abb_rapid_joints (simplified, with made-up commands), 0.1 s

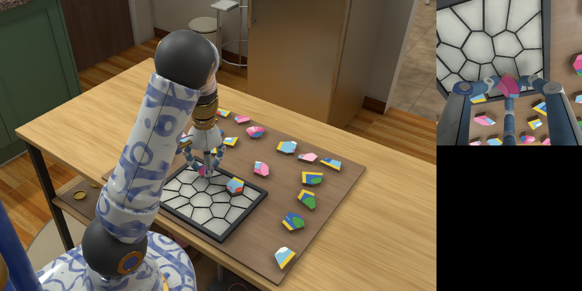R joints 13 29 37 114 -25 45 -9, 448 106 55, 1 0 -100, 68 73 1, 41, tips 0 -28 147, 24 14 147, -25 15 147. Torso joints 505. Base. Camera -217 -460 828, 62 48 -62, 61 -80 -2
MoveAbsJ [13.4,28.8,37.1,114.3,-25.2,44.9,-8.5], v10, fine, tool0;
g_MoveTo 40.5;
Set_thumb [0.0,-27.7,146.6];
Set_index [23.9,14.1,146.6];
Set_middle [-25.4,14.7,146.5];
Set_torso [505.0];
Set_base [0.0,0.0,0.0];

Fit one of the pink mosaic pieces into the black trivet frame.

MoveAbsJ [15.9,26.5,40.5,116.0,-24.5,46.0,-15.8], v150, fine, tool0;
g_MoveTo 25.9;
Set_thumb [0.0,-18.3,143.7];
Set_index [13.6,8.5,142.6];
Set_middle [-13.9,7.7,142.6];
Set_base [-0.1,0.0,0.0];
